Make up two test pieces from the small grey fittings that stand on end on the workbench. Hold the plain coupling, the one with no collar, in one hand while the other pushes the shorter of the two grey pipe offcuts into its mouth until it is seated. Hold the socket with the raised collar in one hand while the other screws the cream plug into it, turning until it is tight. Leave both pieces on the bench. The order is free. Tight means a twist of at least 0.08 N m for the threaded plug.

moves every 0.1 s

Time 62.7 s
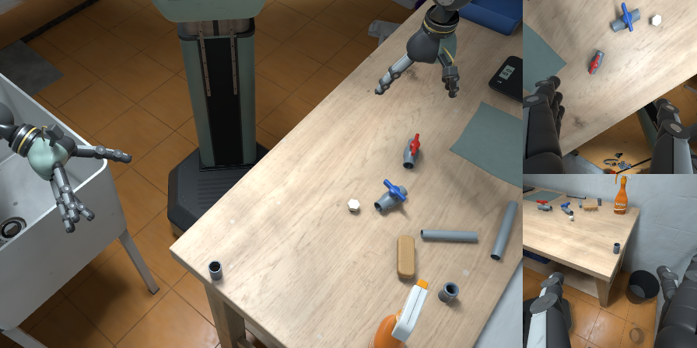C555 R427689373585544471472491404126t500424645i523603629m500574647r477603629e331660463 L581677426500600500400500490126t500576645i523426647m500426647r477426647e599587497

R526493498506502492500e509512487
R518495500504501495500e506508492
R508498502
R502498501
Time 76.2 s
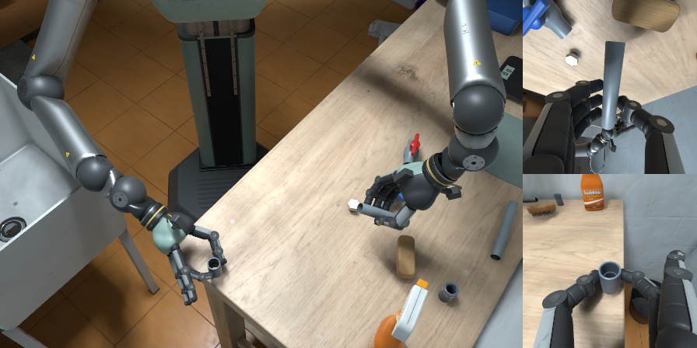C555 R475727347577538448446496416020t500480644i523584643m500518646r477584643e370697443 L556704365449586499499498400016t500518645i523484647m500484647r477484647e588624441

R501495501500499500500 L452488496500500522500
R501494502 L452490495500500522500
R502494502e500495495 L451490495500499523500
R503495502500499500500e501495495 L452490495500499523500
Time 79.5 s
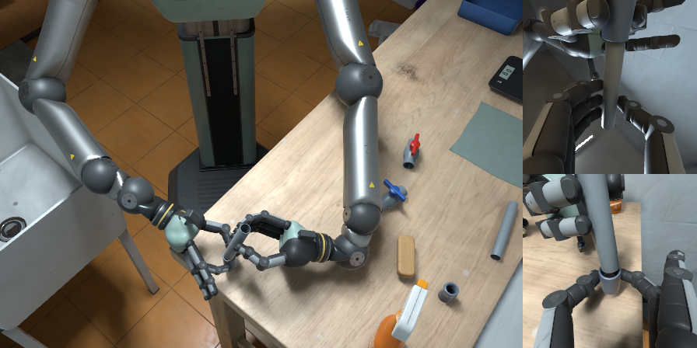C555 R483725351582538458456496410020t500480644i523584643m500518646r477583643e374695438 L490705350405469495505500400016t500518645i523484647m500484647r477484647e551679431

L499503502
L501501503
L503500503
L503499502
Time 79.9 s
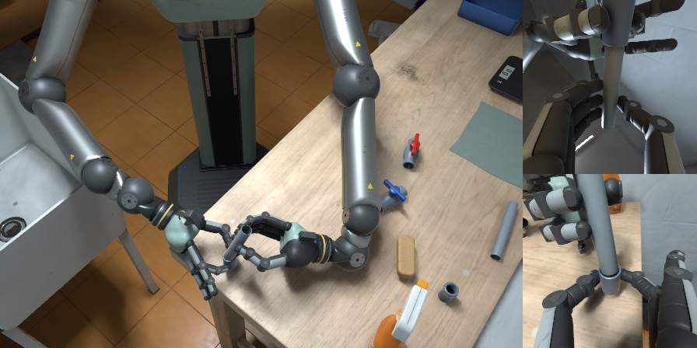C555 R483725351582538458456496410020t500480644i523584643m500518646r477583643e374695438 L491706350405468495505500400016t500518645i523484647m500484647r477484647e550679430

L502498502
L500497502500500497500
L497497502500500493500
L495496503500500491500
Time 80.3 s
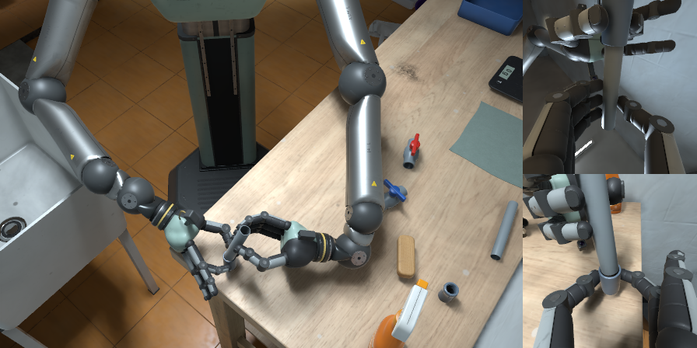C555 R483725350582538458456496410021t500480644i523584643m500518646r477583643e374695438 L490706350403475495505500400016t500518645i523483647m500484647r477484646e553678431

L495496503500500490500
L495497502500500490500
L494498502500500491500
L494499502500500491500
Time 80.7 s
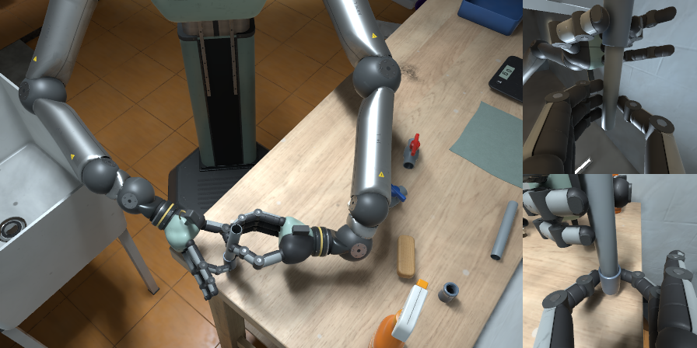C555 R483725351582538458456496410020t500480644i523584643m500518646r477583643e374695438 L487705350401488495505500400016t500518645i523483647m500484647r477484646e560675432

L495499502500500491500
L496499502501500492500
L495500501500500493500
L496502501500500496500
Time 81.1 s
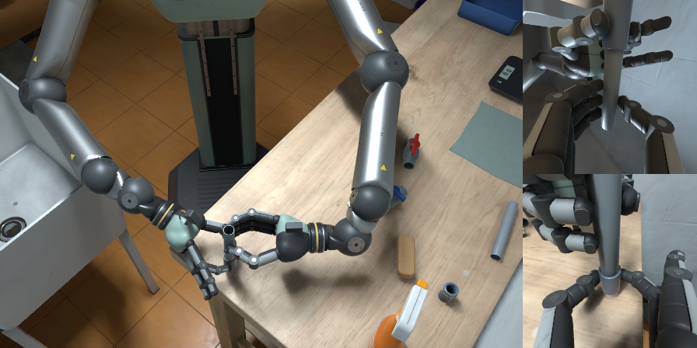C555 R483725351582538458456496410021t500480644i523584643m500518646r477583643e374695438 L485706350400499495505500400016t500518645i523484647m500484647r477484646e563672432

L498503502
L499504502500500501500
L500504502
L500504502
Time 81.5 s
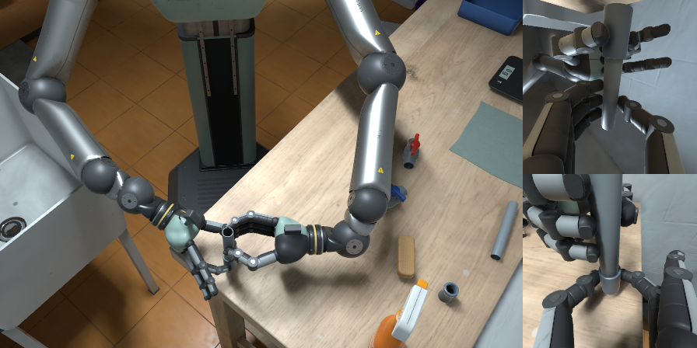C555 R483725350582538458456496410020t500480644i523584643m500518646r477583643e374695438 L485708350400499495505500400016t500518645i523484647m500484647r477484646e562672431

L499503501
L499503502
L500503502
L501503502
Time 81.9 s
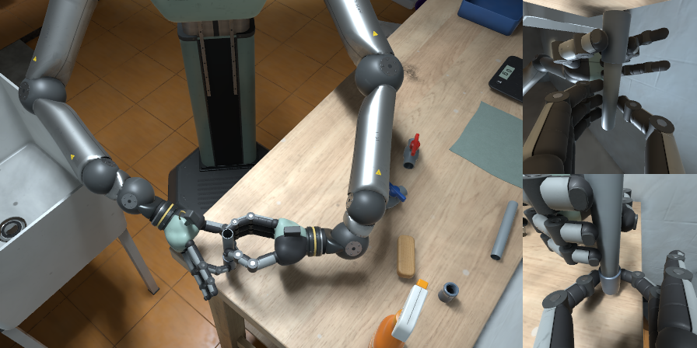C555 R483726351582538458456496410021t500480644i523584643m500518646r477583643e374695439 L485710350400498495505500400016t500518645i523484647m500484647r477484646e561673431

R500497501499499499500
L500501502
R500499501500500500500 L500499502
hold
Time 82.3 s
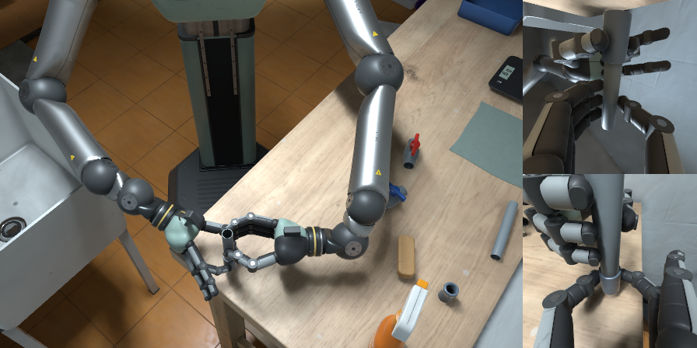C555 R483726350583538458456496410021t500480644i523584643m500518646r477583643e374695438 L485710350400499495505500400016t500518645i523484647m500484647r477484646e561673431

Lt500486495
L500499502
hold
hold
hold
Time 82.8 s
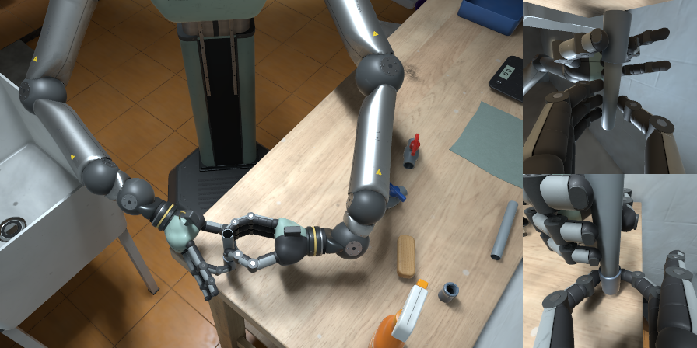C555 R483726351582538458456496410021t500480644i523584643m500518646r477583643e374695438 L485710350400499495505500400016t500518645i523484647m500484647r477484646e561673431

R500501501 L500501502
R500502501 L500503502
R500504502 L499504502t500486495m500508497r500507498
R499504502 L500504501
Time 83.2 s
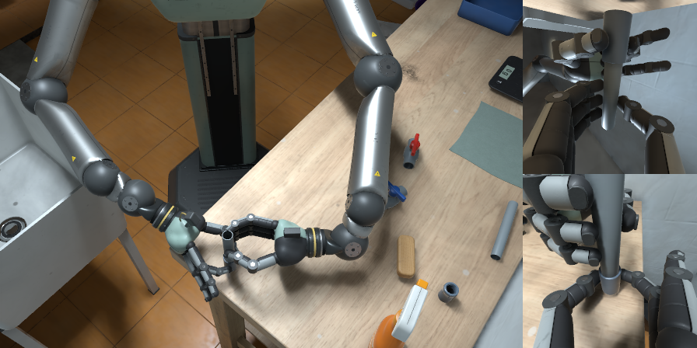C555 R483727351582538458456496410021t500480644i523584643m500518646r477583643e374695439 L485711350400499495505500400016t500518645i523484647m500484647r477484647e560673431

R499504502 L500504501
R500504501 L500504502t500487495
R500505501 L500505502
R500504501 L500505502
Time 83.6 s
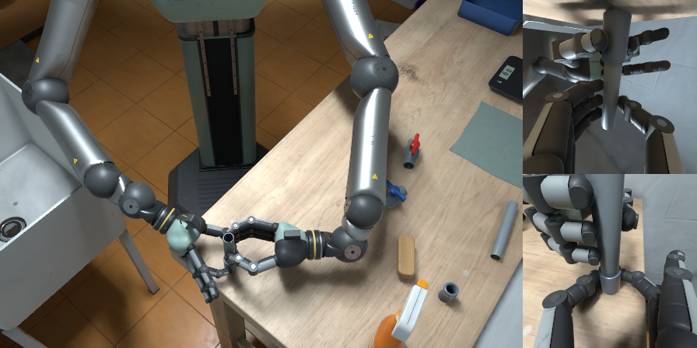C555 R483730351582538458456496410021t500480644i523584643m500518646r477583643e375696439 L485714350400499495505500400016t500518645i523484647m500484647r477484647e558674430

R500502502 L499503502
R500501502 L500503502
L500503502
R500499501 L500499502
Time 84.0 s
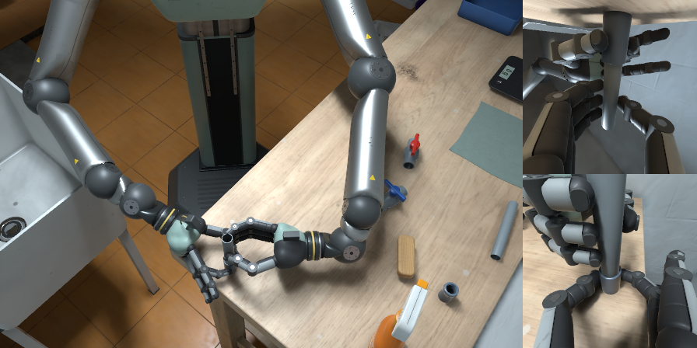C555 R483730351582538458456495410021t500480644i523584643m500518646r477583643e375696439 L485715350400498495505500400016t500518645i523484647m500484647r477484647e557674430

hold
L501499501
hold
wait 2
Rt500524489i500505497m500463479r500505497 Lt500488496i500508497m500507498r500506498
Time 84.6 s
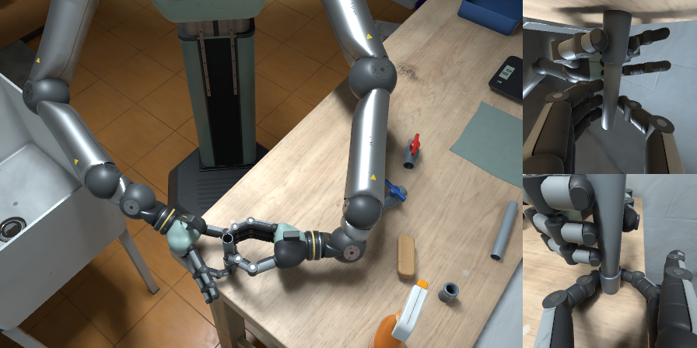C555 R483730351582538458456496410020t500480644i523584643m500518646r477584643e375696439 L485714350400499495505500400016t500518645i523484647m500484647r477484647e558674430

Rt500511496i500502499m500482493r500502499 Lt500495498i500504499m500503499r500503499
Rt500499500i500499500m500499500r500499500 Lt500501500i500499500m500499500r500499500
Ri500498501m500501500r500499501
Rt500499500 Li500499500m500499500r500499500
Ri500498502r500497502 Lt500501500i500499500m500499500r500499500
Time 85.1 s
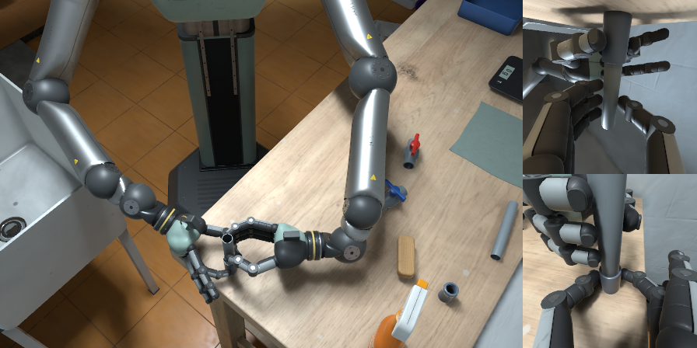C555 R483730351582538458456496410025t500478644i523584643m500521646r477584643e375696439 L485715350400499495505500400020t500520645i523482647m500482647r477482647e558674430

Rt500498500i500501499m500502500r500503499 Lt500502500i500498500m500498500r500498500
Rt500494500i500506496m500506500r500506496 Lt500506500i500494500m500495500r500495500
Rt500488500i500507495m500511500r500508495 Lt500509500i500492500m500492500r500492500
Rt500491501i500513491m500508500r500512491 Li500492500m500492500r500492500
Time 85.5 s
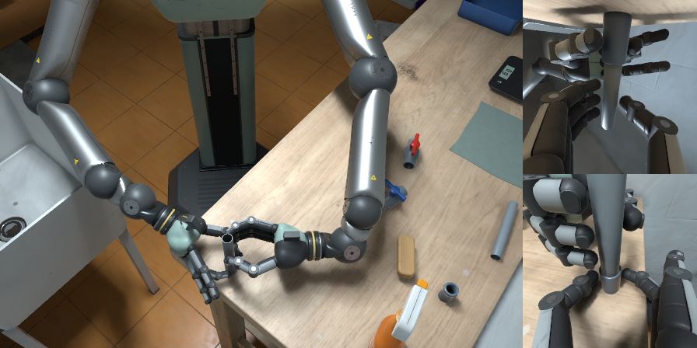C555 R483730351582538458456496410035t500473644i523584643m500526646r477586642e375696439 L485715350400499495505500400029t500524645i523477647m500478647r477478647e558674430

Ri500517487r500509493
Rr500512491
Ri500511491r500511491
Ri500507494r500509493
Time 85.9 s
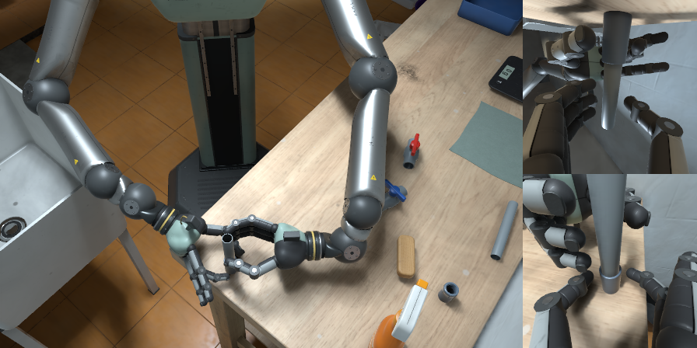C555 R483730351582538458456496410045t500468645i523596635m500531646r477596635e375696439 L485715350400499495505500400039t500529645i523472647m500472647r477473647e558674430

Ri500506495r500507494
R498498502i500506495r500504496 L501499502
R497497503 L503498502
R494496504 L507497502
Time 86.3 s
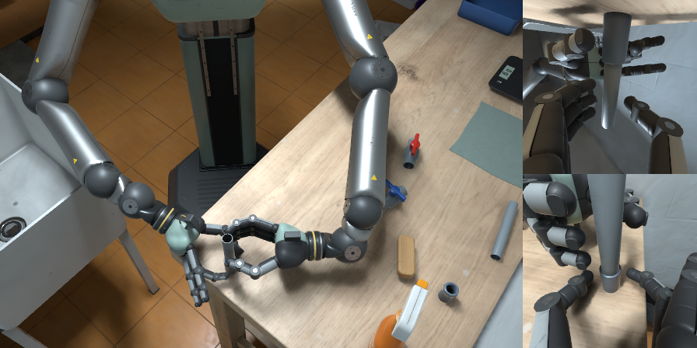C555 R482730351582538458456496410045t500468645i523601631m500531646r477601630e374696440 L486715350400499495505500400039t500529645i523472647m500472647r477472647e558674430

R491495505i500502498r500501499 L510497502
R489493506 L512497503
R489492507 L512497503
R486491508i500502498 L515495503
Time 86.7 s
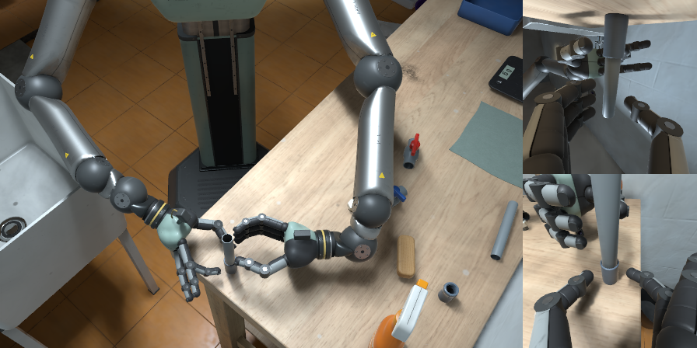C555 R478727353582538458456495410045t500468645i523601631m500531646r477602629e370695442 L491714350400499495505500400039t500529645i523472647m500472647r477472647e560673431

R483489510 L518492503
R480487511 L521488503
R477485513 L524486503
R481486511500500500500 L520488503
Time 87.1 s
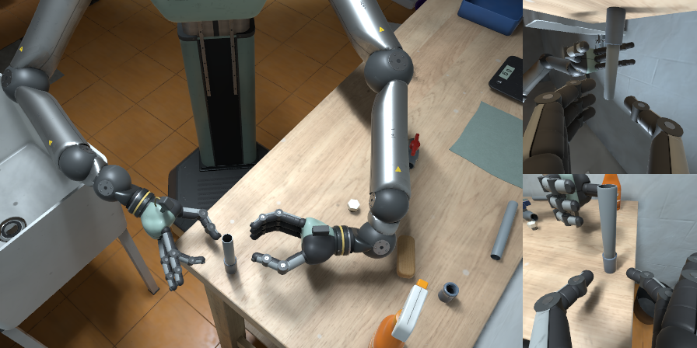C555 R469722358582538458456496410045t500468645i523601631m500531646r477602629e361692447 L500710351400499495505500400039t500529645i523472647m500472647r477472647e566670432

R487490508 L513491502
R493495504 L507495502
R497498502
hold
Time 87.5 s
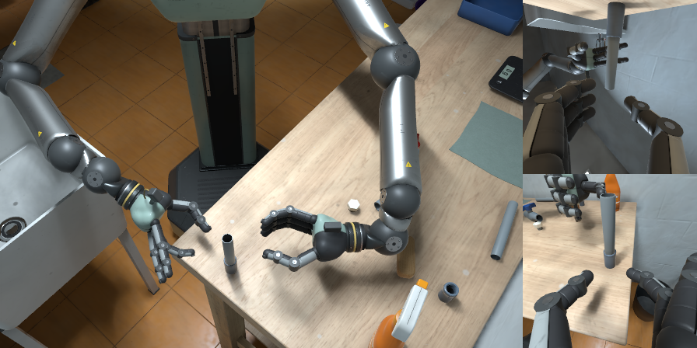C555 R465720360582538458456496410045t500468645i523601631m500531646r477602629e358691449 L504707351400499495505500400039t500529645i523472647m500472647r477472647e568669433

hold
Lt500501500i500498500m500499500r500498500
Lt500509503i500484502m500491502r500484502
Lt500525504i500465502m500475503r500465502
Lt500537502i500441490m500462501r500440490
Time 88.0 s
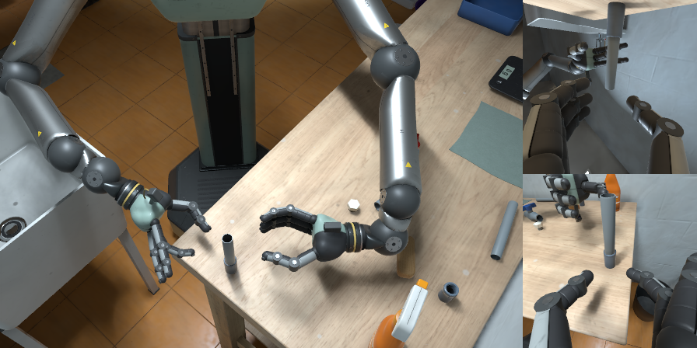C555 R465720360582538458456496410045t500468645i523601631m500531646r477602629e357691449 L504707351400499495505500400056t500537648i523457650m500463649r477458650e568669433

Lt500538497i500448485m500463497r500447486
Lt500528495i500465485r500465485
Lt500515496i500484490
Lt500507498i500491494r500493495
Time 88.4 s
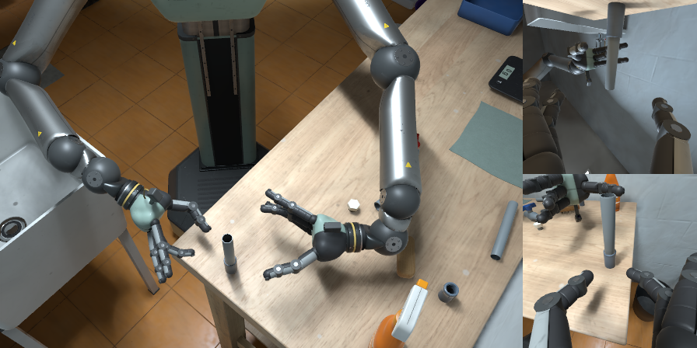C555 R465720360582538458456496410045t500468645i523601631m500531646r477602629e357691449 L504707351400499495505500400126t500572646i523406635m500428647r477406637e568669433

Li500493494r500494495
L500498502500500499500t500499499i500494495m500503500r500491492
R501499503 L502497505500501497500t500494500m500506500
R503499506 L504496509500502494500t500491500m500509500
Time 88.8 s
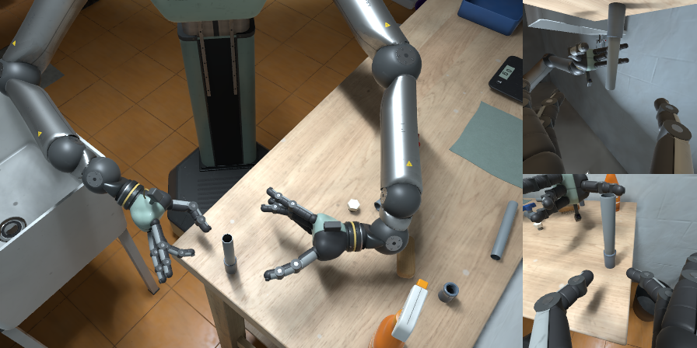C555 R466720360582538458456496410045t500468645i523601631m500531646r477602629e357691449 L504707351400501496504500400125t500572645i523399630m500430647r477403634e570668433

R504498509 L507494516500504489500t500490500m500510500
R506497511 L510492522500505485500t500490500m500511500
R508497514500499500500 L512492526499506481500t500492500m500511500
R508498516 L514492529499507479500t500494500m500511500
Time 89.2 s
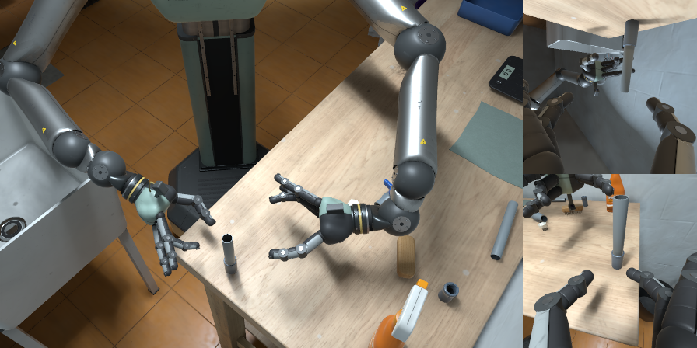C555 R468719364583538459457496410045t500468645i523601631m500531646r477602629e357691450 L508705360403522502498499400100t500561646i523398629m500443647r477402633e581657437

R508498515500499500500 L515492528499508478500t500494499m500511500
R508498515e499500501 L517492524498508478500t500494499m500511500
R508498515500499499500 L522494515497508478500t500493499m500512500
R508497515 L528497506497508479500t500492500m500512500
